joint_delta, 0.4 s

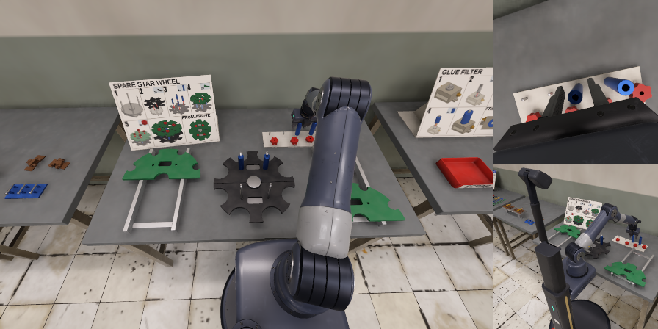R joints 14 64 55 9 42 -21, 712 -142 61, 34 2 -94, 3 -100 -1, 46. Torso joints 539. Base. Head -3 54. Camera 14 149 735, 58 -3 -81, -5 -100 0

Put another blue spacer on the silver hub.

R500500500500501501457
